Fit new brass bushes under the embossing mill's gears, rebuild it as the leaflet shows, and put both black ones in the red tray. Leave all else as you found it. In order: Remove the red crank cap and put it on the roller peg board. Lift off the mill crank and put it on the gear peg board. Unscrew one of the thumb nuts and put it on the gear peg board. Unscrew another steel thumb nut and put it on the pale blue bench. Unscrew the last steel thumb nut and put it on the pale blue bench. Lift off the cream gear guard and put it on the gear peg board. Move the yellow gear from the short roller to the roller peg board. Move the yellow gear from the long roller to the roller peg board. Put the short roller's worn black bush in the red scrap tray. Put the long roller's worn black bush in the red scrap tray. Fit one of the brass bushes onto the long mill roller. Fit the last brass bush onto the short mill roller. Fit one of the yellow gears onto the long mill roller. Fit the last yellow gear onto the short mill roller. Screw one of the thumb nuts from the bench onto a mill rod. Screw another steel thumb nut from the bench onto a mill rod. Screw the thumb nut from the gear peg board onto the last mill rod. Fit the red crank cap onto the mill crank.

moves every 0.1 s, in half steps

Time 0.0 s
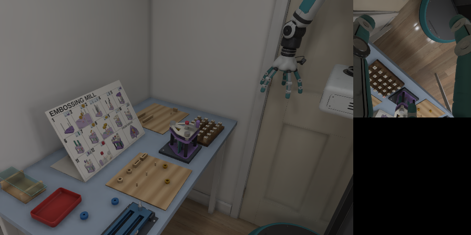C528 R620600522500600500445500417158t500410647i585472647m553573647r447573647l415472647e642450475

R502498500
B502502500
B509508500
B517516500
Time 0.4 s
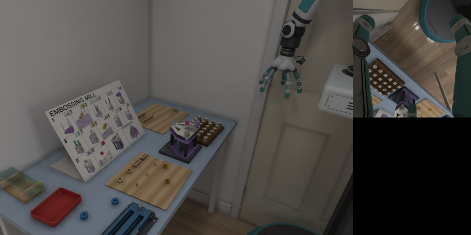C528 R618600521500600500445500417158t500410647i585472647m553573647r447573647l415472647e640450475

B526524500
B533531500
B539536500
B543540500
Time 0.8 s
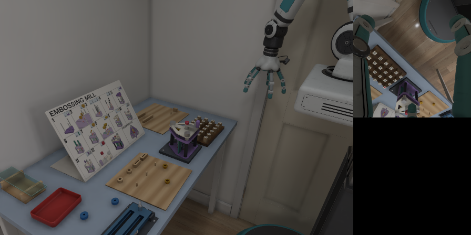C528 R599600518500600500445500417158t500410647i585472647m553573647r447573647l415472647e622450472

B546543500
B547544500
B547544500
B545542500
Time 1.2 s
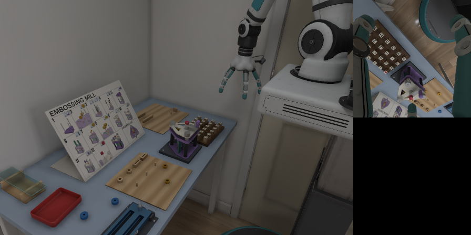C528 R568600513500600500445500417158t500410647i585472647m553573647r447573647l415472647e594450467

R502500500 B542539500
B537534500
B530528500
B523521500
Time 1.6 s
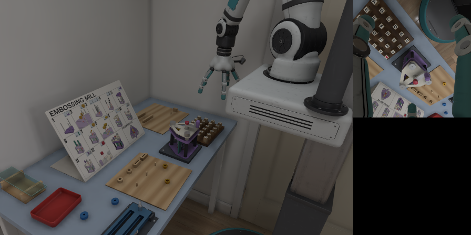C528 R547601510500600500445500417158t500410647i585472647m553573647r447573647l415472647e572450464

B515514500
hold
hold
hold
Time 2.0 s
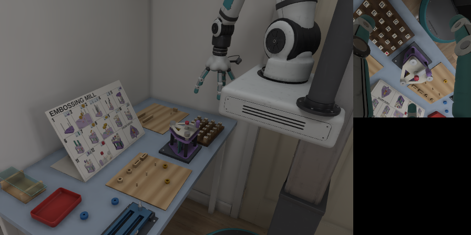C528 R544600509500600500445500417158t500410647i585472647m553573647r447573647l415472647e567450463

hold
hold
hold
hold
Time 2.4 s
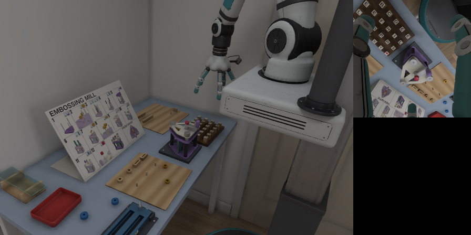C528 R544600509500600500445500417158t500410647i585472647m553573647r447573647l415472647e567450463

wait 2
R502498500
Re504504493
Re507508486
Re510512481
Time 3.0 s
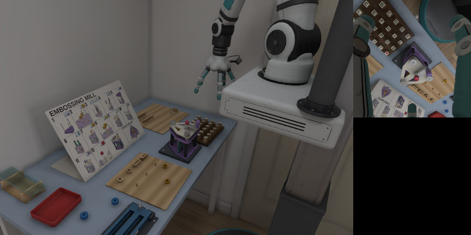C528 R544600509500600500445500417158t500410647i585472647m553573647r447573647l415472647e568451461

Re513516476
Re514520472
Re515522469
R500496500e517526467
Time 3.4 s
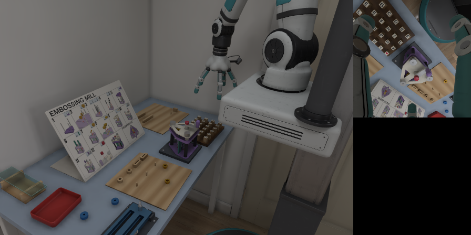C528 R544600509500600500445500417158t500410647i585472647m553573647r447573647l415472647e571455456

Re518530465
R502498500e518532465
Re517534467
Re517534467
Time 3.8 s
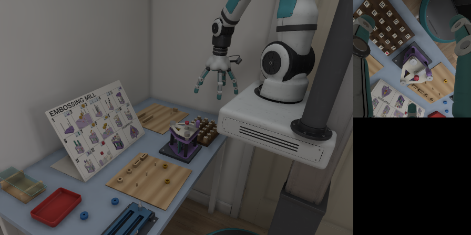C528 R544600509500600500445500417158t500410647i585472647m553573647r447573647l415472647e575462448

Re515536469
Re515536469
Re514538472
Re514538472
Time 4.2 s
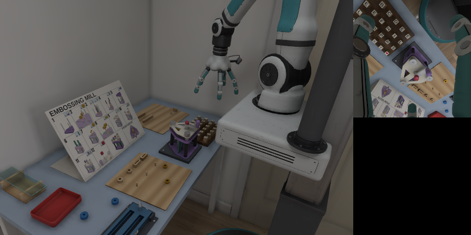C528 R544600509500600500445500417158t500410647i585472647m553573647r447573647l415472647e578470441

R500500502e514538474
Re511536477
Re510530481
Re507522486
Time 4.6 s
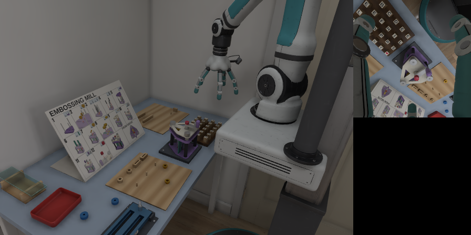C528 R544600509500600500445500417158t500410647i585472647m553573647r447573647l415472647e581478435

Re504516491
R502502500
hold
hold
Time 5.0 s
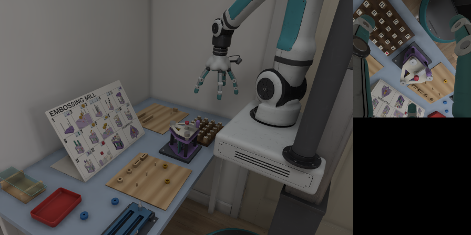C528 R544600509500600500445500417158t500410647i585472647m553573647r447573647l415472647e581480434

hold
hold
Ri505498498l495498498
Ri514496493l486496493
Ri518494490l482494490
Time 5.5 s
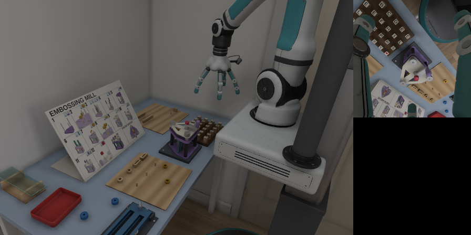C528 R545600509500600500445500417158t500410647i594469643m553573647r447573647l406469643e581480434

Ri520494486l480494486
Ri515495489l485495489
Ri510497492l490497492
hold
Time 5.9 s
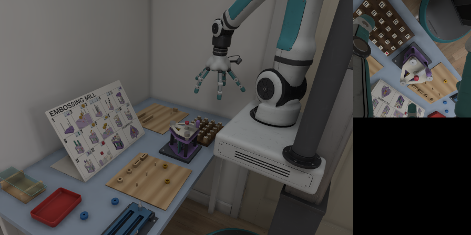C528 R544600509500600500445500417158t500410647i612464630m553573647r447573647l388464630e581480434

hold
R498500499500504500500t500502500m499498500r501498500
R493500498500510500500t500505500m497496500r503496500
R486500493500520500500t500508500m495493500r505493500
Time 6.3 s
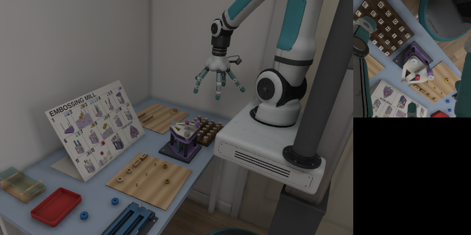C528 R543600509500600500440500420155t500414647i613463629m550569647r450569647l387463629e581480434

R479500489500532500500t500510500m494492500r506492500
R472500486500544500500t500510500m494492500r506492500
R469502485500554500500t500508500m494492500r506492500
R469502483500560500500t500506500m494491500r506492500
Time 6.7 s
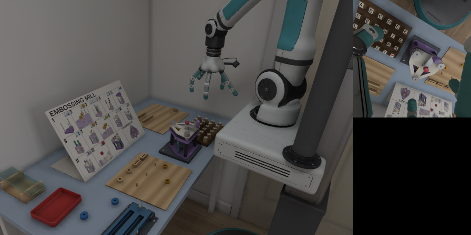C528 R537601505501600500416501446130t500426647i613463629m543559647r457559647l387463629e581480435

R469504485500562502500t500505500m494491500r506491500
R472504486499562502500t500506500m494491500r506491500
R474506486498562500500t500507500m493491500r506491500
R474506486500562500500t500508500m493491500r507491500
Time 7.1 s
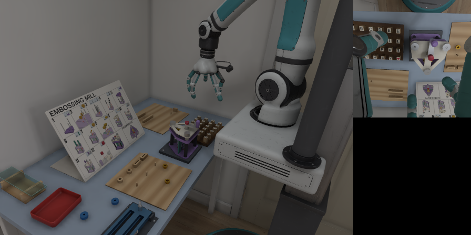C528 R530602502501600500400501491107t500434647i613463629m535548647r464548647l387463629e580480436

R474506488500562502500t500508500m493491500r507491500
R476508487500562502500t500508500m493491500r507491500
R476510487500562500500t500508500m493491500r507491500
R478512487498562500500t500508500m493491500r507491500
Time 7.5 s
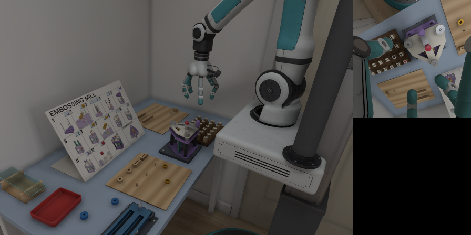C528 R525604499501600500405500532086t500443647i613463629m528539647r472539647l387463629e578480438

R479512489499564502500t500509500m493490500r507490500
R479514489500564502500t500510500m493490500r507490500
R479516489500562500500t500511500m493490500r507490500
R481520490500562500500t500511499m493490499r507490499
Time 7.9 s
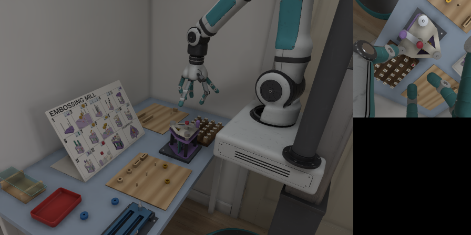C528 R520608497500600500435500576055t500457647i613463629m519526647r481526647l387463629e575480441

R484522492500562502500t500511499m496495499r504495499
R485526491500562502500t500511500m497495500r504495500
R486528493500562500500t500511500r502497500
R488532495500560500500t500508500m500499500r500499500
